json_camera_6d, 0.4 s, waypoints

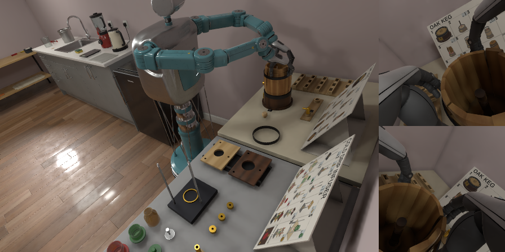R 484 -279 1181, 25 63 74, 94 2 -34, 67, tips 13 5 124, 24 87 125, 6 86 125. L 531 -353 1277, 11 89 45, -88 -12 46, 66, tips 14 -5 124, 24 -87 125, 6 -86 125. Base. Camera 1575, -21 -77 -60
{"right": {"position": [0.484, -0.279, 1.181], "rotation": [0.223, -0.778, 0.587, 0.942, 0.017, -0.335], "gripper": 0.067, "thumb": [0.013, 0.005, 0.124], "index": [0.024, 0.087, 0.125], "middle": [0.006, 0.086, 0.125]}, "left": {"position": [0.531, -0.353, 1.277], "rotation": [-0.466, 0.446, -0.764, -0.877, -0.123, 0.464], "gripper": 0.066, "thumb": [0.014, -0.005, 0.124], "index": [0.024, -0.087, 0.125], "middle": [0.006, -0.086, 0.125]}, "base": [0.000, 0.000, 0.000]}

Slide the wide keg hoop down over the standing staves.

{"right": {"position": [0.487, -0.272, 1.188], "rotation": [0.226, -0.779, 0.586, 0.939, 0.015, -0.342], "gripper": 0.052, "thumb": [0.019, 0.013, 0.125], "index": [0.024, 0.085, 0.126], "middle": [0.006, 0.087, 0.125]}, "left": {"position": [0.532, -0.350, 1.275], "rotation": [-0.466, 0.444, -0.765, -0.877, -0.122, 0.464], "gripper": 0.049, "thumb": [0.020, -0.012, 0.125], "index": [0.024, -0.085, 0.125], "middle": [0.006, -0.086, 0.125]}, "base": [0.000, 0.000, 0.000]}
